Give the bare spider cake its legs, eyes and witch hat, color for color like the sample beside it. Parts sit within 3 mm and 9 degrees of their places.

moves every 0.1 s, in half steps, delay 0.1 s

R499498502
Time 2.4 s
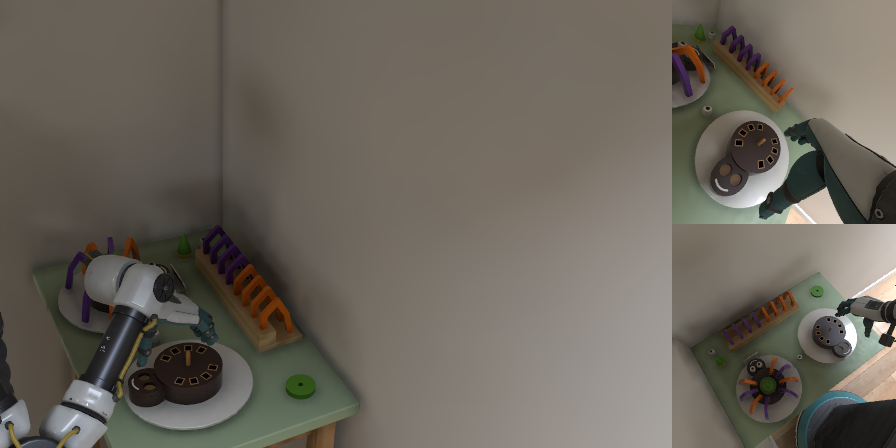C532 R450751545500600500574500567096t515488623i521606624m504606625r487607622l472604602e418730456

Rm500498500
Ri498500500m500481499r500489501l500498501
Ri496500500m500456485r500458494l502476507
Ri495500500m502445462r502437467l506446496
Rm502459456r503449447l507439468
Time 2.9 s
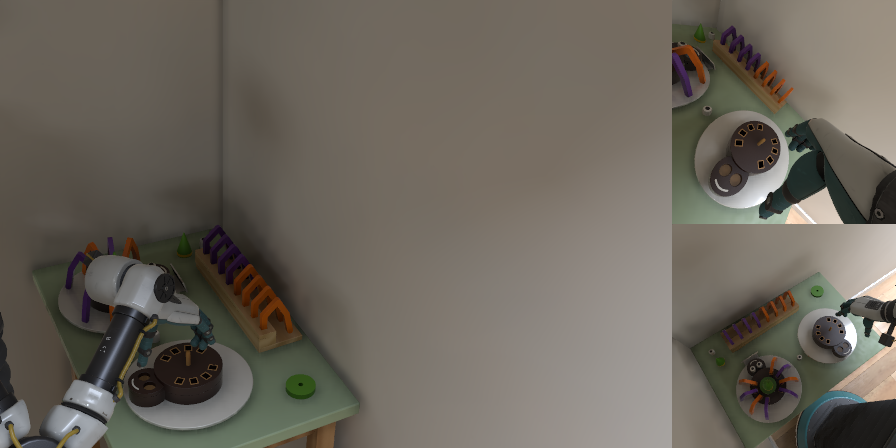C532 R451751545500600500574500567086t515488623i518605624m504572617r487577620l473589608e418730456

Ri498500500m502482469r502476457l505461455
Rl501488464
Rm500499494l500500486
Rm500500495r500500498l501500497
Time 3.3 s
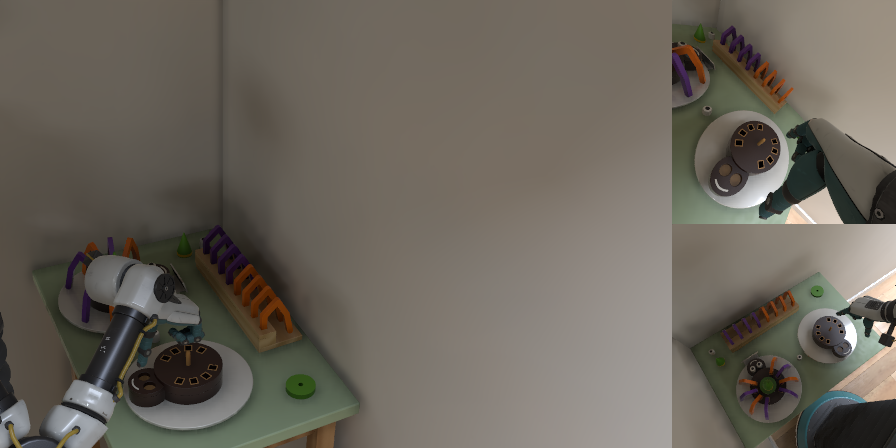C532 R450751545500600500574500567071t515488623i516605624m506544579r490539571l478538564e418730456

R497490501r501500498l501500498
R497478501r501500498
R497464501r500500498
R499454502l500501499
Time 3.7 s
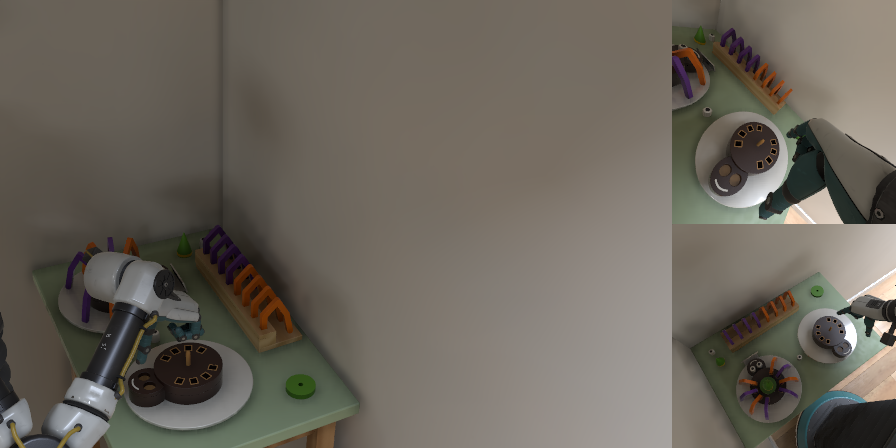C532 R450748545500600500574500567072t515488623i516605624m506544574r491539569l479538561e420728456

R499448504r500500499
R499448504r500501499l500501499
R497456501
R497466501r500501499
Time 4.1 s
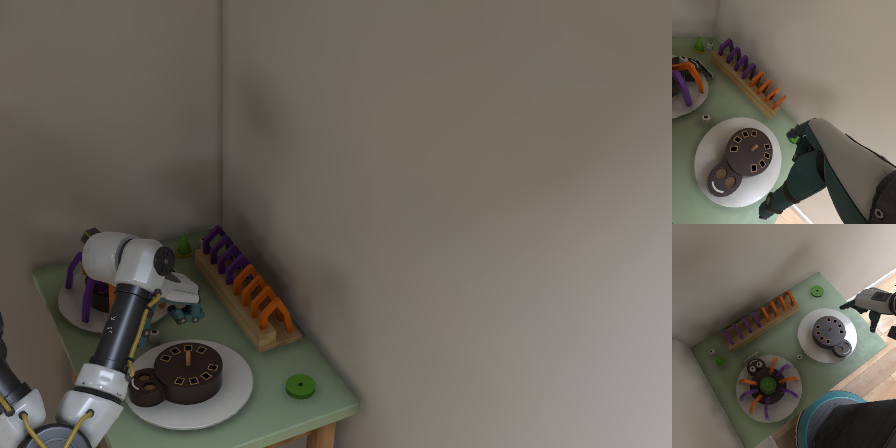C532 R450738545500600500574500567072t515488623i516605624m506544574r490540567l479539560e426725458

R497480501r500501499
hold
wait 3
R499496504
R496494505
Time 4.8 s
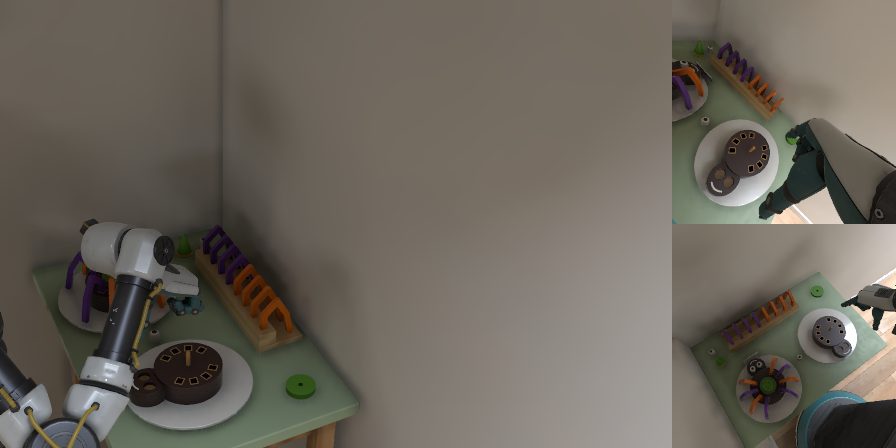C532 R450736545500600500574500567072t515488623i516605624m506544574r490540566l479539560e427724458

hold
hold
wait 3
R497498503502502501500
R494498504503502503500
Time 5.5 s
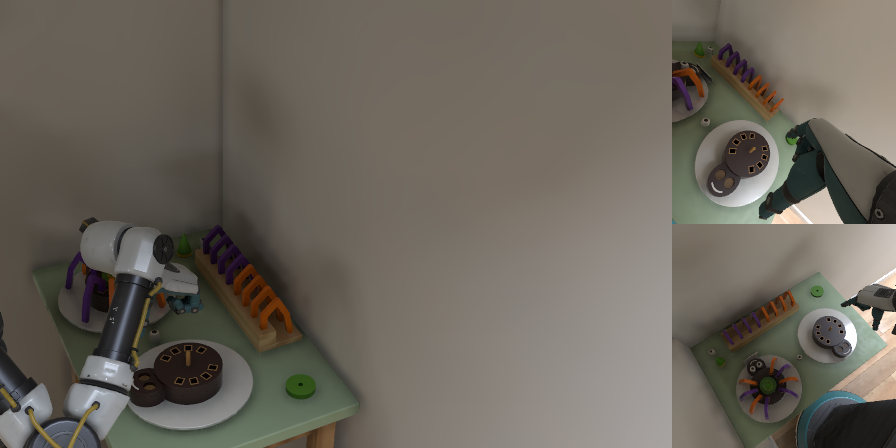C532 R450736546500600500574500567072t515488623i516605624m506544574r490540566l479539560e427724459

R490496505506502506500
R487496506508504507500
R485494505509506510500
R483494507510508512500
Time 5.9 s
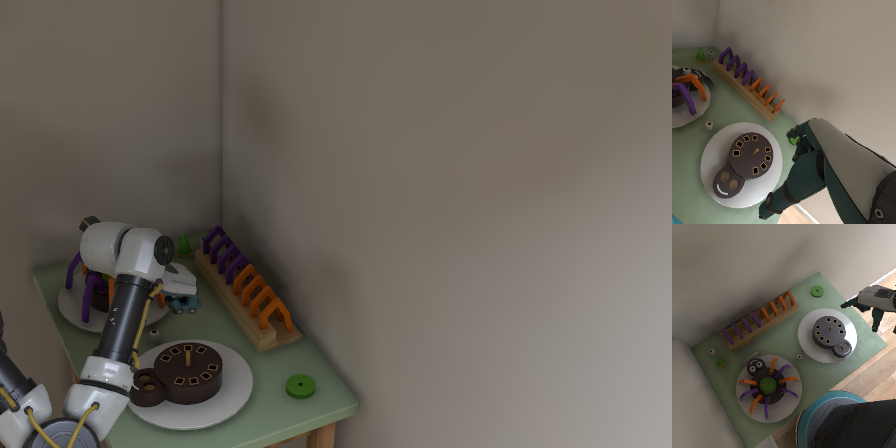C532 R449735546496600504575500566072t515488623i516605624m506544574r490540566l479539560e428724458

R482494508514508516500
R478492509515510518500
R476490508516512521500
R471488509519512524500
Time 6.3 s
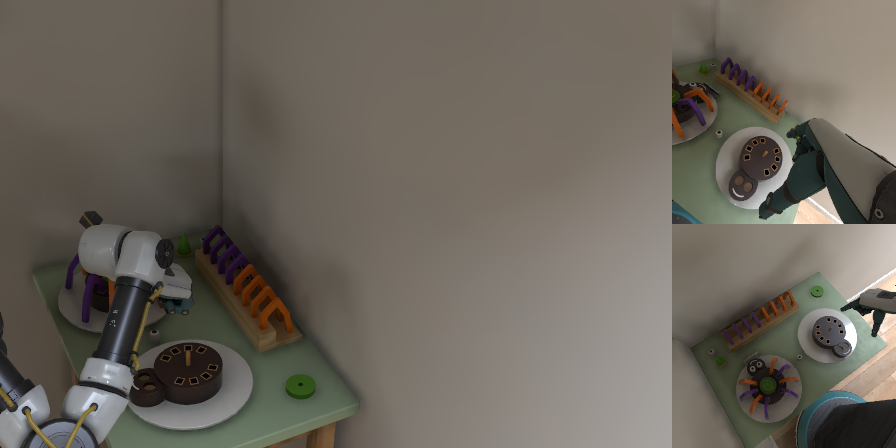C532 R444734548485598514579503561072t515488623i516605624m506544574r490540566l479539560e428721454

R469488510520514526500
R467484509519516530500
R464482510519518535500
R464478510521520537500
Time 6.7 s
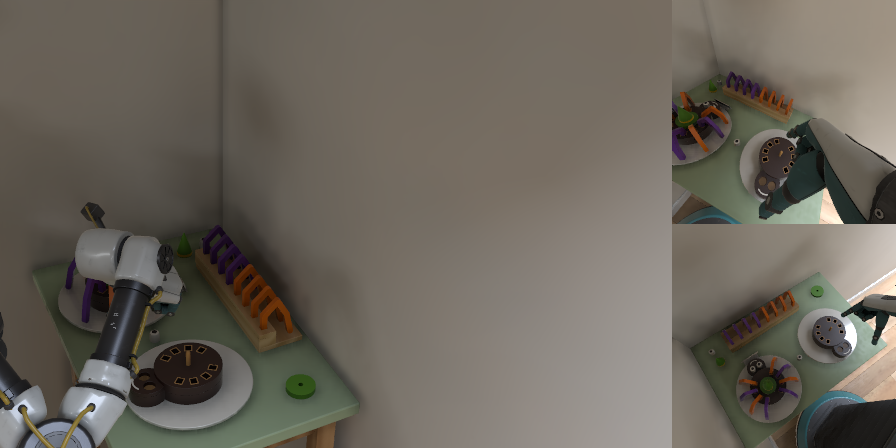C532 R439732550472592527583510555072t515488623i516605624m506544574r490540566l479539560e429717450

R464476510519522541500
R462472510520524545500
R462468512518526551500
R462464510516528555500
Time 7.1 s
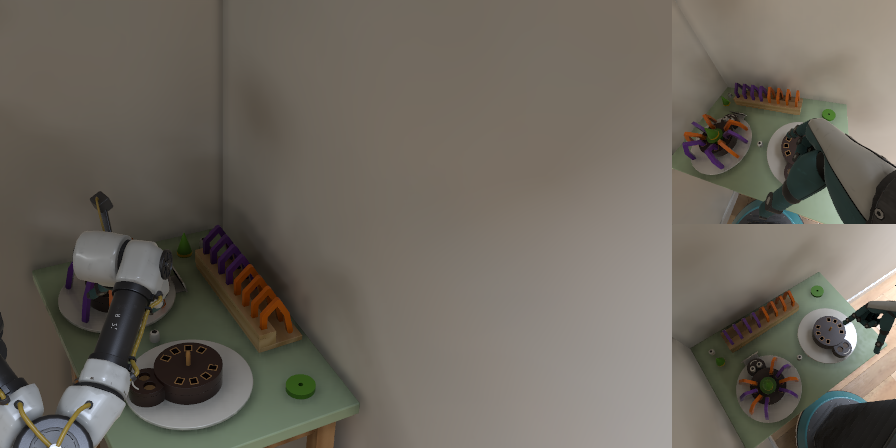C532 R430727552451574547585530543072t515488623i515605624m506544574r490540566l479539560e430709443

R464460510515532559500
R467460509514534560500
R471456511512536566500
R477454511511538570500
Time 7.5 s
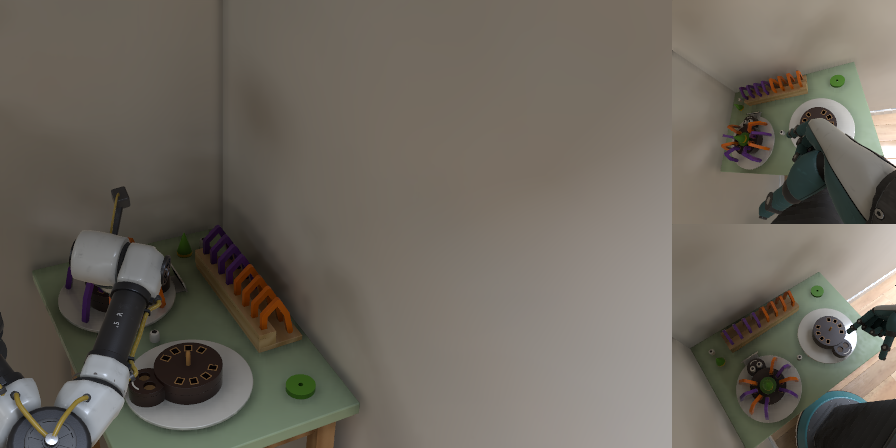C532 R424719554440549563578555531072t515488623i516605624m506544574r490540566l479539560e431703440

R483454513508540573500
R487454512505540574500
R493456514502542577500
R499458515499546580500
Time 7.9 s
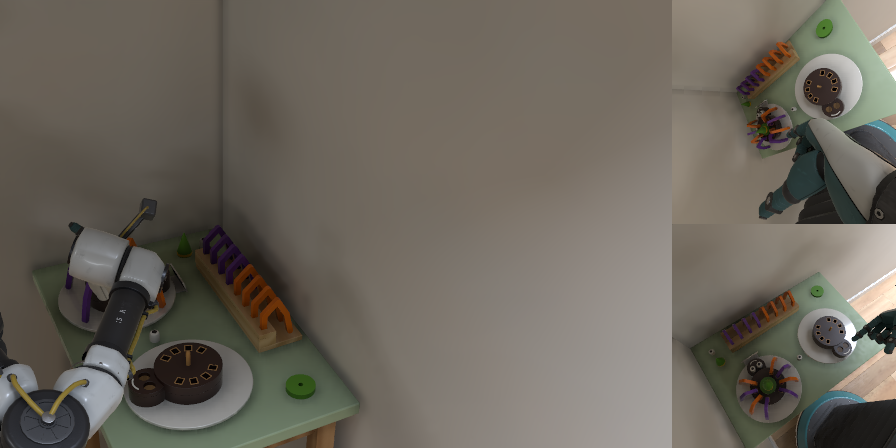C532 R420709556443516581549586517072t515488623i515605624m506544574r490540566l479539560e432692435

R505460517497548584500
R511464517495548585500e508448496
R517470519493550585500e505452498
R523476519490552586500e508448501
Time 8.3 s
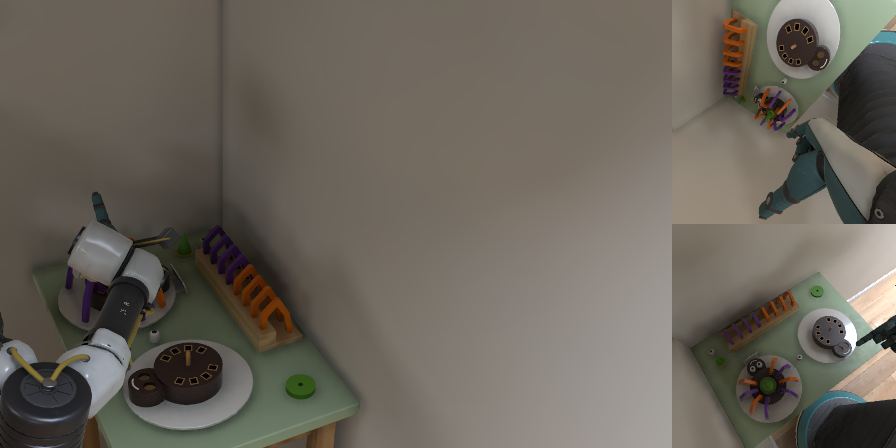C532 R422700558471493595498600507072t515488623i515605624m506544574r490540566l479539560e434680434

R527482518490552586500e509454505
R530488517490554588500
R532494516488556587500
R533502514486556584500
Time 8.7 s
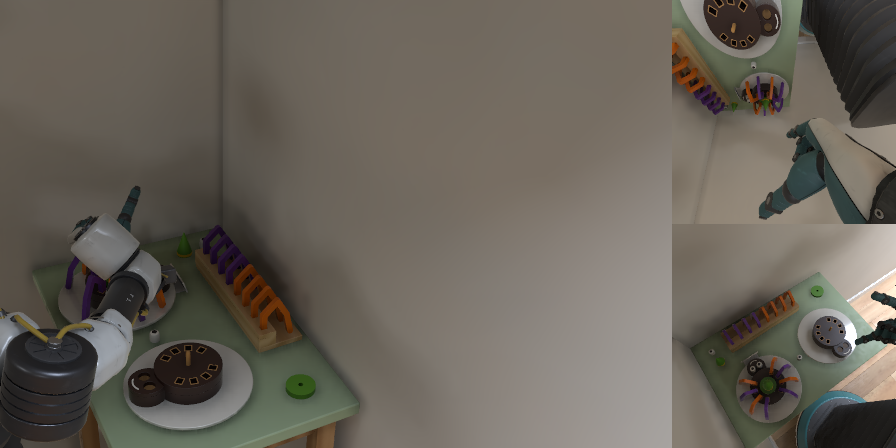C532 R429697561511495599445583510072t515488623i515605624m506544574r490540566l479539560e436668435

R534508512486558584500
R535512510487558583500
R533518508487560578500
R534522506487560576500
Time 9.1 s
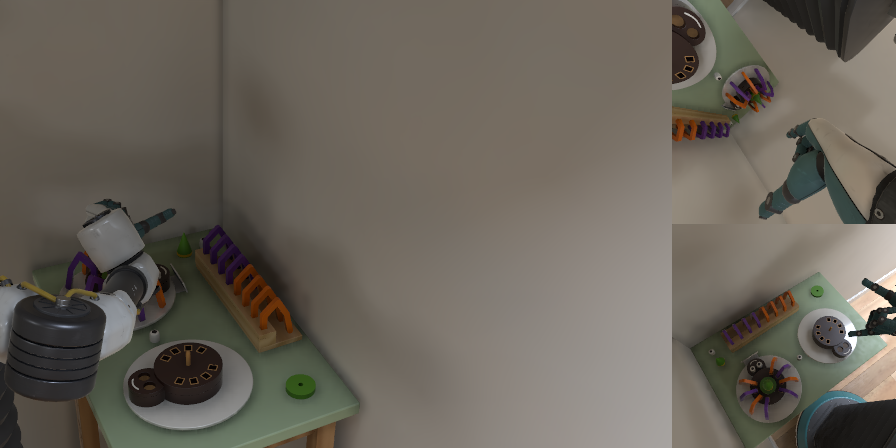C532 R438699562545522587416542533072t515488623i515605624m506544574r490540566l479539560e439658439

R532526505488562574500
R531530503489562571500
R528532499489562566500
R526532499490562562500
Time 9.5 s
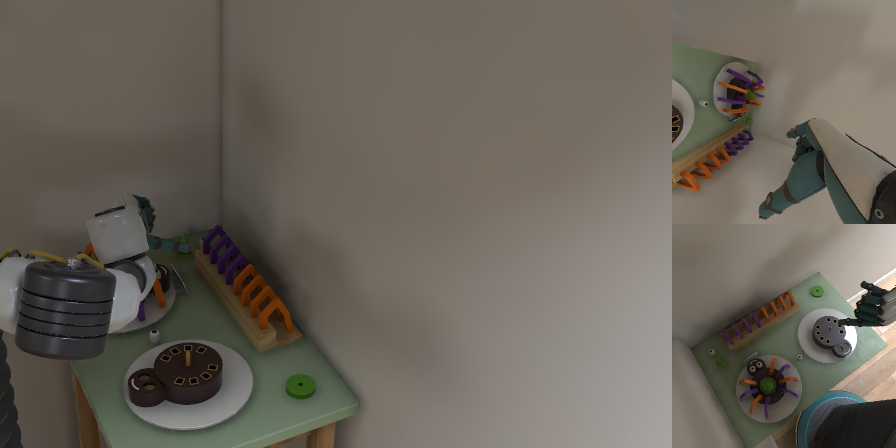C532 R446707561556560557428500570072t515488623i515605624m506544574r490540566l479539560e441648445

R525534496490562558500
R525534496492562552500
R524534494493562549500
R522532491494560545500
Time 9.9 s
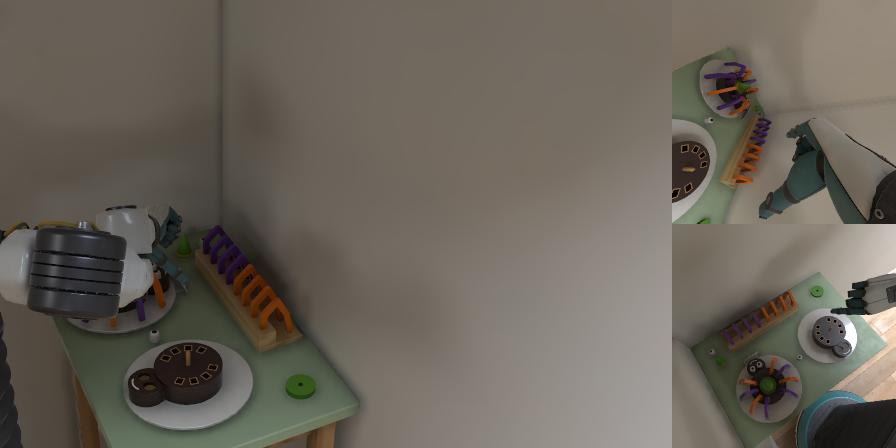C532 R451715558546584530468484593072t515488623i515605624m506544574r490540566l479539560e443640453

R519532490494558540500
R517530487493556536500
R517528487495554530500
R516526486497552526500
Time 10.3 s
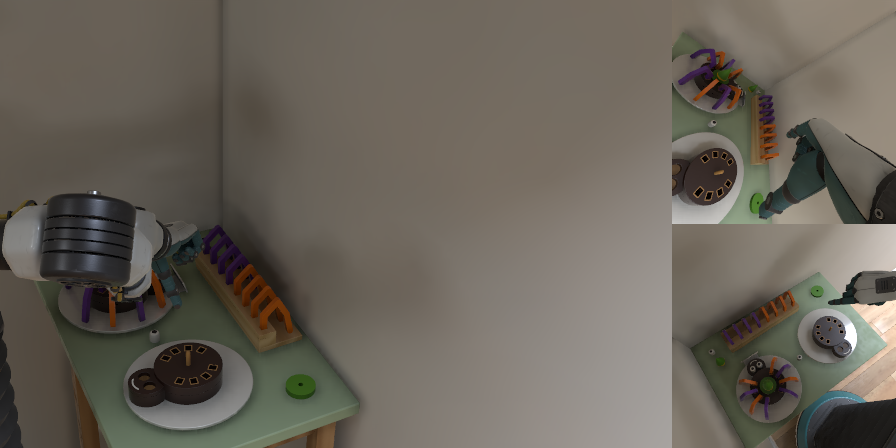C532 R455722555529595511511485598072t515488623i515605624m506544574r490540566l479539560e445636460

R514526486496550522500
R512522485495546519500
R512520485496542516500
R511518487497538514500
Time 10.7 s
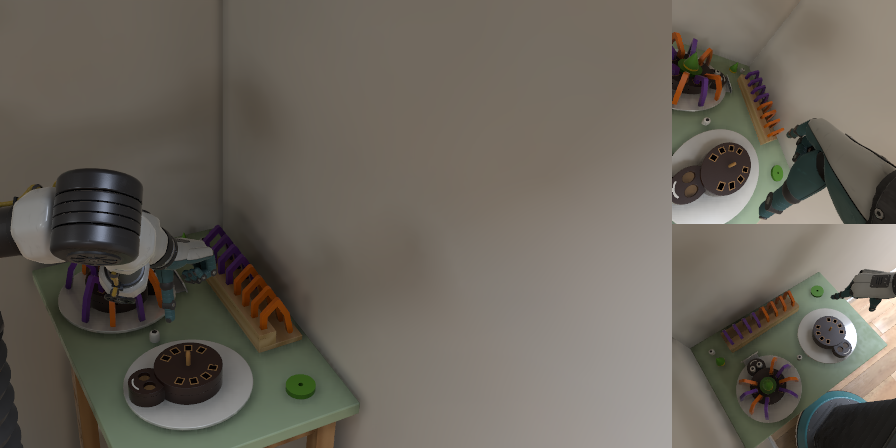C532 R457728552517598502541491591072t515488623i515605624m506544574r490540566l479539560e446633465

R509516486498534510500
R507514488499530508500
R506510489498526506500
R505508491498524506500
